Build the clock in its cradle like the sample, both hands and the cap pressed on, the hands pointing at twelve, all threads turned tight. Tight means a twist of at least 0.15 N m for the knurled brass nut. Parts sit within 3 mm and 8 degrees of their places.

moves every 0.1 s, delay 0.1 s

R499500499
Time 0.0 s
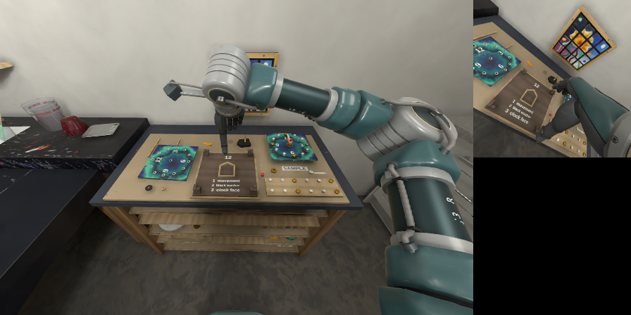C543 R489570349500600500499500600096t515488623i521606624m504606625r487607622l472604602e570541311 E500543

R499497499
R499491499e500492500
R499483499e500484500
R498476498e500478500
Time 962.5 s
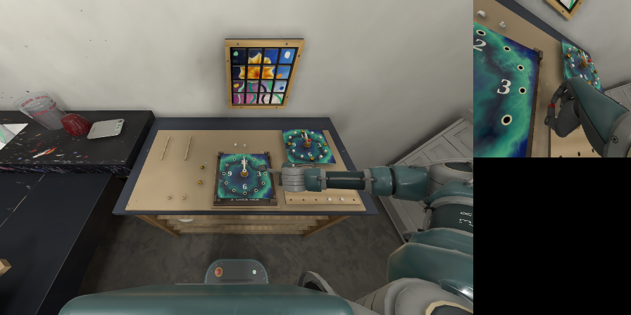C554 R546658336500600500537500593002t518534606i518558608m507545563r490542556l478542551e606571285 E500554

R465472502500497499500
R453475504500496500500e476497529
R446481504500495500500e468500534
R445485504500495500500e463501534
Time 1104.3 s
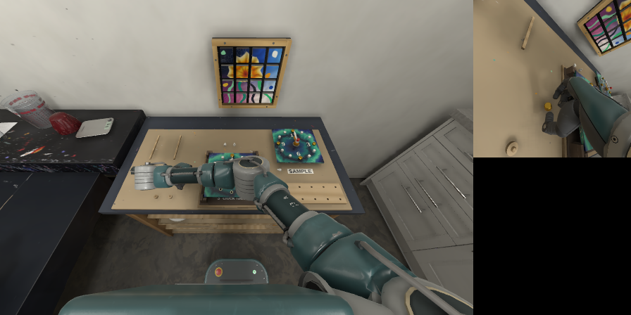C554 R443658333518598493536500593018t517524607i517570608m506543574r490541566l479539560e508596303 E500554

hold
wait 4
R501499499
R502499499
hold
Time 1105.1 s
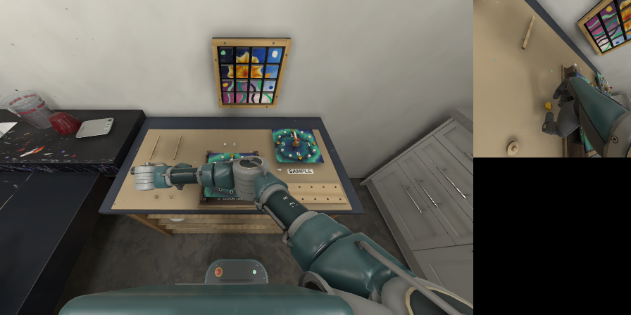C554 R443658333518598493536500593018t517524607i517570608m506543574r490541566l479539560e508596304 E500554

hold
hold
R500500499500503500500t500502499i500498499
R501502500500508500500t500504499i500496499m500500498r500500498l500500498
R502503500500512500500t500501500i500499500m500500499r500499500l500500499
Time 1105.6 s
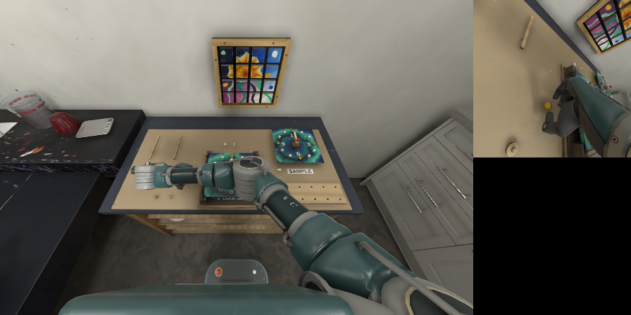C554 R443658333517598493538500592017t517525606i517569607m506543574r490541566l479539560e508596303 E500554

R502503500500513500500t500503499i500497499m500500499r500500499l500500499
R502503499500510500500t500499500i500501500m500500501r500500501l500500501
R501504499
R501505500i500501501
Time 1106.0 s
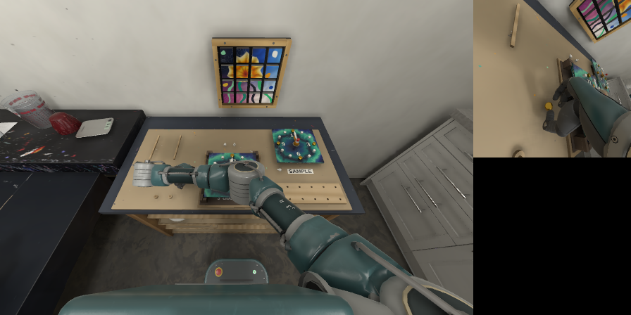C554 R444659333516598490552500585014t517526606i517568607m506543574r490540566l479539559e505597301 E500554

R500506500
R501506499
R501504499500501500500
R501503499
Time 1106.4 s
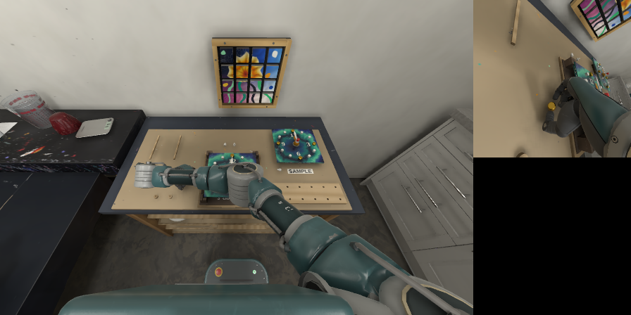C554 R444662333516598490552500585015t517525606i517568608m506543574r490540566l479539560e504598300 E500554

R500502499500500500500
R500502499
R500502499
R500499499
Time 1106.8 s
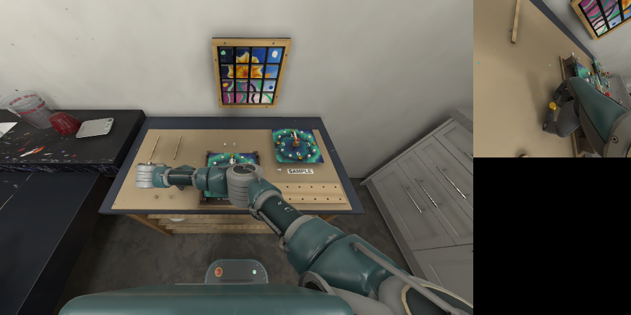C554 R444663333516598490553500585015t517525606i517568607m506543574r490540566l479539560e504598300 E500554

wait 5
R500500499
R500501499
hold
hold
hold
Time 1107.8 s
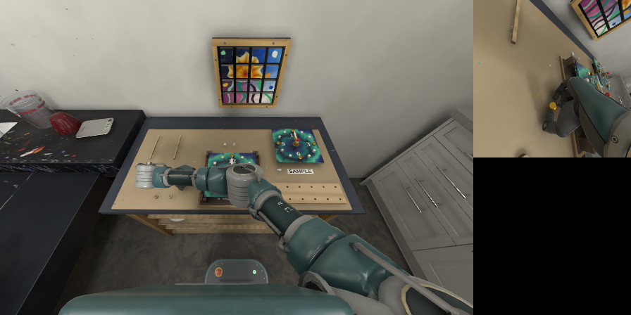C554 R444662333516598490552500585015t517525606i517568607m506543574r490540566l479539560e503599300 E500554

R501499499
R500498498
R499498498
R497499497
R497500498
R499501498
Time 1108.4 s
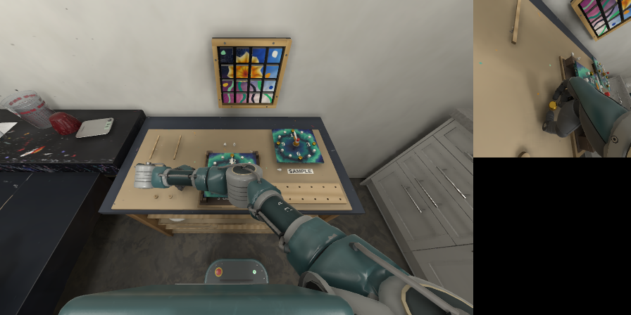C554 R443662333516598490552500585015t517525606i517568608m506543574r490540566l479539560e503598299 E500554

hold
hold
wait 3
R500500500t500505500i500495500
hold
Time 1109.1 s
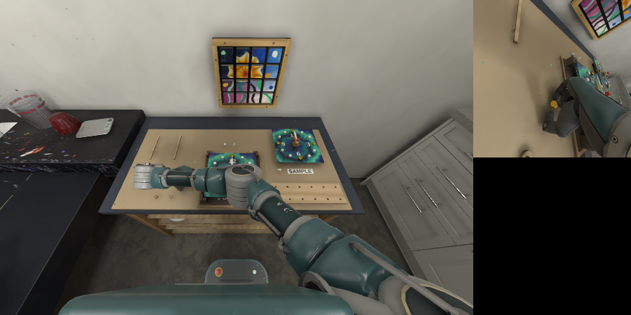C554 R443662333516598490552500585015t517525606i517568608m506543574r490540566l479539560e503599299 E500554

R500499500i500495500
Ri500495500
Rt500501500i500495500
Rt500502500i500495500
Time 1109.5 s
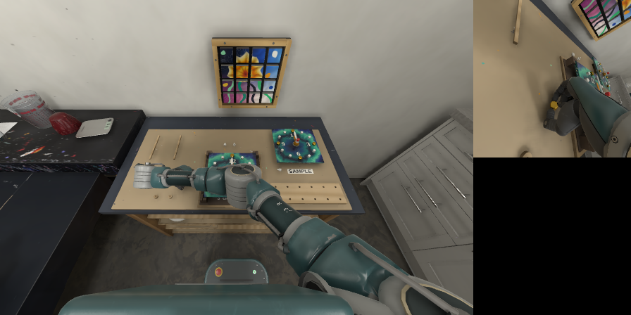C554 R443662333516598490552500585007t517530606i518562608m506543574r490540566l479539560e503598299 E500554

R501500499t500499500i500499499
Rt501502499i501497498m500500499r500500498l500500499
Rt501506497i501495496m500500497r500500497l501500497
Rt501505498i501495498r500500497
